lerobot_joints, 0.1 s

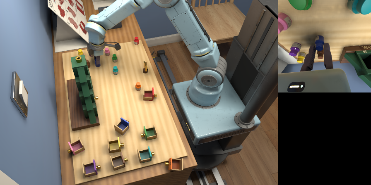R joints 36 30 12 101 -16 51 -45, 532 -226 853, 13 2 -99, -13 99 0, 25. Torso joints 379. Camera 552 618 1678, -16 -59 -79, -97 25 0
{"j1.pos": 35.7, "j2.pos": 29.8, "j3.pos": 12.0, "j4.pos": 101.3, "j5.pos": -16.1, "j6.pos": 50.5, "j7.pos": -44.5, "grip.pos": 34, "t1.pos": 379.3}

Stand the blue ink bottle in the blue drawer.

{"j1.pos": 35.9, "j2.pos": 30.1, "j3.pos": 12.0, "j4.pos": 100.9, "j5.pos": -16.2, "j6.pos": 50.7, "j7.pos": -44.8, "grip.pos": 31, "t1.pos": 379.3}
